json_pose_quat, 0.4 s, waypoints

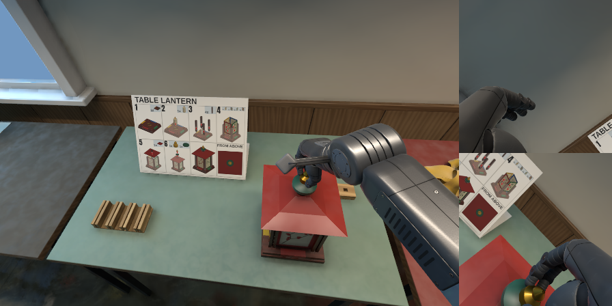R 399 -515 296, 0 0 -100, 100 -4 0, 18, tips 14 31 124, 23 64 125, 6 64 124, -10 43 56, -22 41 51. L 549 63 585, 47 -17 -87, -81 30 -50, 96, tips 15 12 123, 21 -106 124, 4 -106 125, -13 -107 122, -28 -104 102. Base. Camera 101 -330 750, 66 -4 -75, -13 -99 -6
{"right": {"position": [0.399, -0.515, 0.296], "rotation": [0.001, 0.722, 0.692, 0.000], "gripper": 0.018, "thumb": [0.014, 0.031, 0.124], "index": [0.023, 0.064, 0.125], "middle": [0.006, 0.064, 0.124], "ring": [-0.010, 0.043, 0.056], "little": [-0.022, 0.041, 0.051]}, "left": {"position": [0.549, 0.063, 0.585], "rotation": [0.149, -0.553, 0.792, -0.210], "gripper": 0.096, "thumb": [0.015, 0.012, 0.123], "index": [0.021, -0.106, 0.124], "middle": [0.004, -0.106, 0.125], "ring": [-0.013, -0.107, 0.122], "little": [-0.028, -0.104, 0.102]}, "base": [0.000, 0.000, 0.000]}

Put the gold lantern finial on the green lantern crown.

{"right": {"position": [0.399, -0.514, 0.296], "rotation": [-0.001, 0.876, 0.482, 0.000], "gripper": 0.003, "thumb": [0.018, 0.055, 0.115], "index": [0.021, 0.050, 0.120], "middle": [0.006, 0.053, 0.119], "ring": [-0.010, 0.044, 0.055], "little": [-0.021, 0.041, 0.051]}, "left": {"rotation": [0.146, -0.555, 0.790, -0.214]}, "base": [0.000, 0.000, 0.001]}
